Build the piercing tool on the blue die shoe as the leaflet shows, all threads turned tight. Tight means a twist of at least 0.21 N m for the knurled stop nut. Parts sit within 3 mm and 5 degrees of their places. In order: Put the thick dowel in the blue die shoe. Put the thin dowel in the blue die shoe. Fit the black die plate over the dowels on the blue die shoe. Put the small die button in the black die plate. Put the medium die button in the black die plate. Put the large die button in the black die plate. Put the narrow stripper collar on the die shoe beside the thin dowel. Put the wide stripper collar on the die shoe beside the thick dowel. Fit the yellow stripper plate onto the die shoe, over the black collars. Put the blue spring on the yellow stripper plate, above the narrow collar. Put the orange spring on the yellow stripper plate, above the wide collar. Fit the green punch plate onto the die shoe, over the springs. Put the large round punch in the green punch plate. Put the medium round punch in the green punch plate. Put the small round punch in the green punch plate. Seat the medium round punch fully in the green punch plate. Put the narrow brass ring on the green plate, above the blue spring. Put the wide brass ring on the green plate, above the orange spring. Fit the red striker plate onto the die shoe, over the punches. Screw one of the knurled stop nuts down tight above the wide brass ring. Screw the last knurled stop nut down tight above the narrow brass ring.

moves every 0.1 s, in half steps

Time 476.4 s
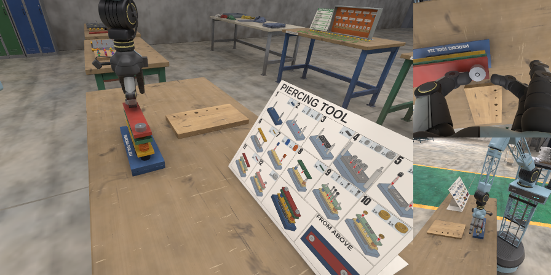C532 R434581442499600502475498597037t500467658i530607670m500527659r470604672e426404402

R468498494t500502500i500511492r500513491
R467498500t500503499
R471500508t500504499r500504497
R479500509t500505498i500502499
R498500484
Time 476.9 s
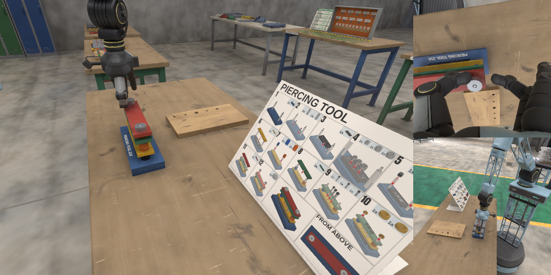C532 R427581441499600502475498597038t500467659i530618662m500528660r470617664e421403404

R515500458t500506498
R526500468t500503499r500501499
R529500492t500499500i500503497r500504496
R528500504i500504497r500505496
R529500498
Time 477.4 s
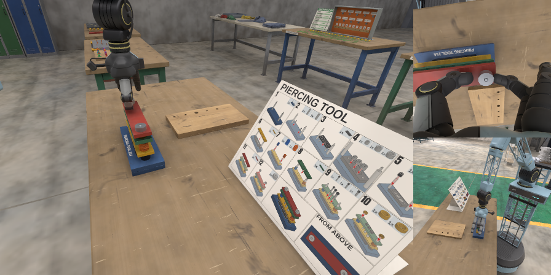C532 R434581437499600502475498597039t500470657i530621660m500532661r470620660e425402401

R525500490m500496499
R519502493
R505502519m500493498
R490500543m500492498
R477498533i500501499m500496499r500501499
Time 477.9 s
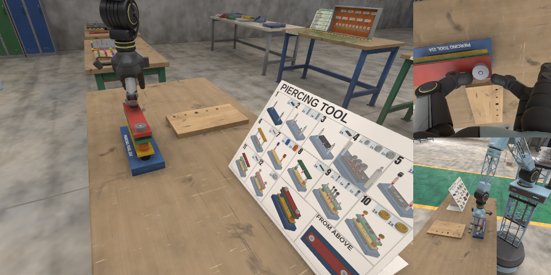C532 R435581442499600502475498597035t500469657i530622660m500527660r470622660e427404401

R471498505i500502498m500501500r500502498
R468498494
R468500502t500503500
R470500510
R477500510t500504499
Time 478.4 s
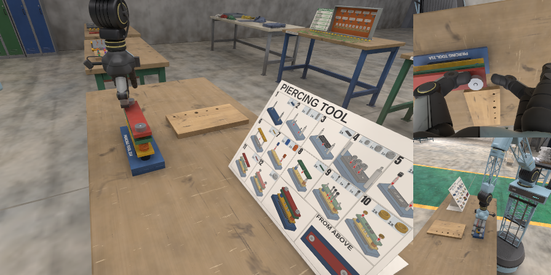C532 R428581442499600502475498597039t500466659i530624658m500528660r470623658e422403403

R497500482t500505499
R515500458t500506498
R527500466t500503499
R529500492t500500499r500501499
R528502504t500499500m500498500
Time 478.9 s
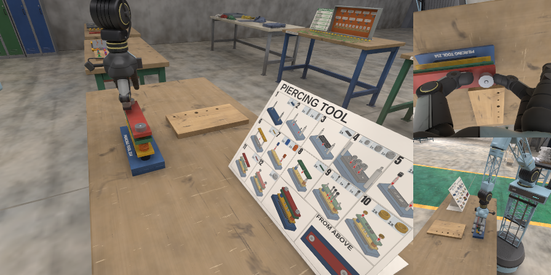C532 R432581437499600502475498597038t500471657i530624658m500532660r470624658e424402401

R529502498
R527500492m500496500
R519500493m500494499
R505500519m500493498
R490500543m500492497
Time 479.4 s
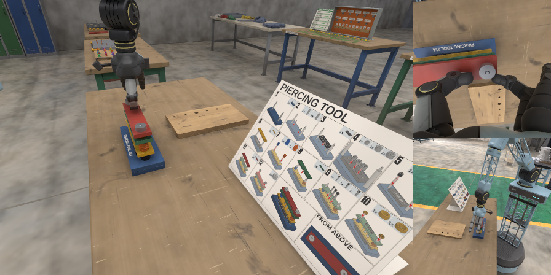C532 R437581439499600502475498597035t500470657i530624658m500528660r470624657e428403400

R477500533m500496498
R471500505i500501499m500501500
R466498496t500501500
R466498501
R469500509t500503499
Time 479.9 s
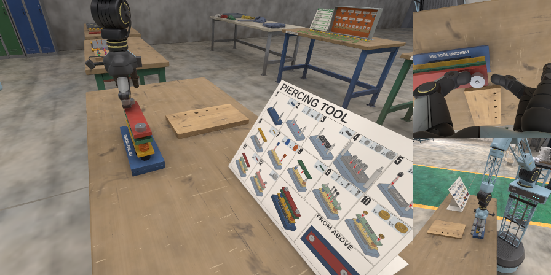C532 R429581441499600502475498597038t500466659i530625657m500528660r470624657e423403403

R479500509t500504499
R498500484t500505498
R515500458
R527500466t500503499
R529500492t500500501
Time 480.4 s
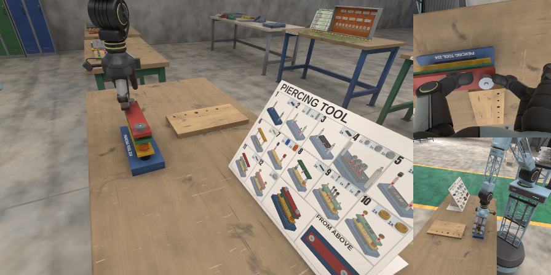C532 R431581436499600502475497597037t500471657i530625657m500531661r470624657e423402401

R528502504t500499501
R529502498
R527500492m500496499
R519500493m500494499
R505500519m500493498
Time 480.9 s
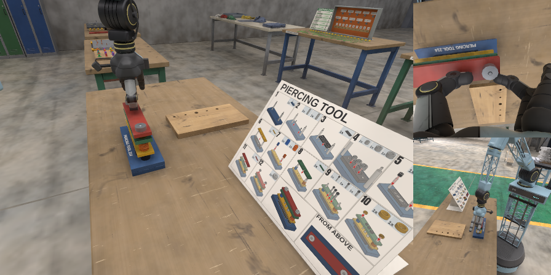C532 R437581437499600502475498597039t500470658i530625657m500532661r470624657e428402400

R490498543m500492498
R477498533m500496499
R471500505m500501500
R466500496
R468500502
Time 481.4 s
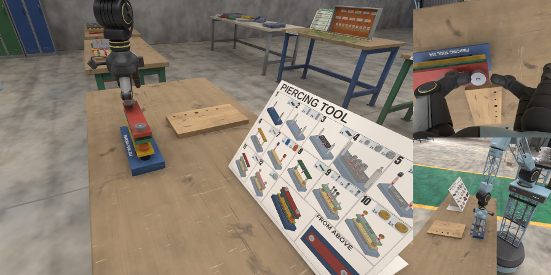C532 R431581441499600502475498597038t500467659i530625657m500528660r470624657e424403402

R472500509t500503498
R477500510t500504498
R494500495t500505498
R511500479t500506498
R524498482
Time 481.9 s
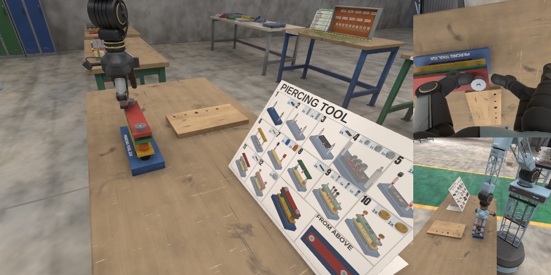C532 R429581439499600502475498597035t500470657i530625657m500528660r470624657e422402403

R528500496t500501500
R518500504t500499500
Rt500498501
hold
hold
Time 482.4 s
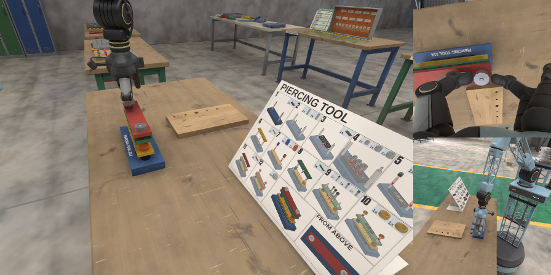C532 R432581439499600502475498597035t500470658i530625657m500528660r470624657e425403402

R492500499
R485500494
R485500484
R493500478
R507500487
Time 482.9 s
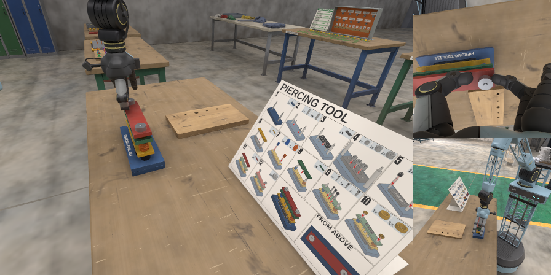C532 R430581436499600502475498597037t500469658i530625657m500530660r470624657e423402401

R521500501
R528502504m500498500
R530502500m500497500
R527500492m500495499
R519500493
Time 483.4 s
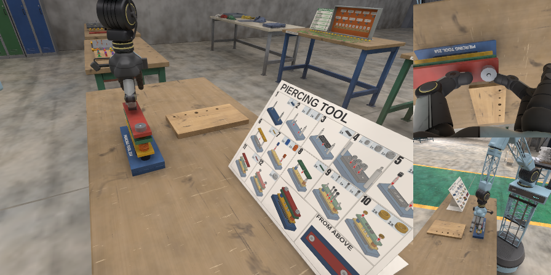C532 R436581437499600502475498597041t500469658i530625657m500533662r470624657e427402400

R506500518m500493498
R490500543m500492498
R477500533m500496499
R471500505m500501500
R469498496
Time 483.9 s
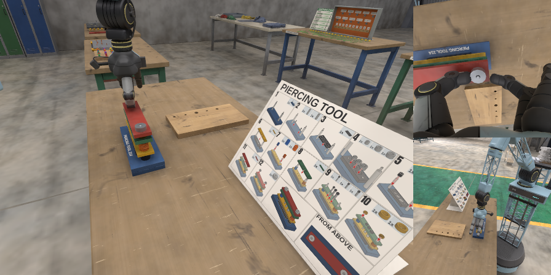C532 R433581441499600502475498597037t500467659i530625657m500527660r470624657e425403402

R468498502t500503499
R471500508t500504498
R478500507t500505498m500501500
R498500484t500506498
R517500459
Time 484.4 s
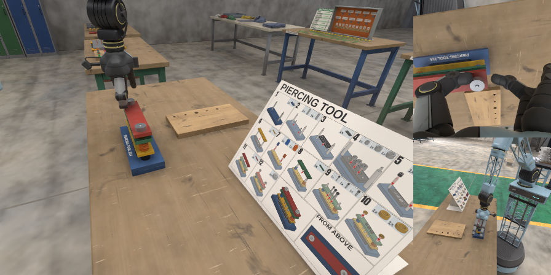C532 R428581439499600502475498597035t500470658i530625657m500528660r470624657e421402403

R526500468t500503499
R528500491t500499500
R528500504
R528500501m500496499
R527500492m500495499
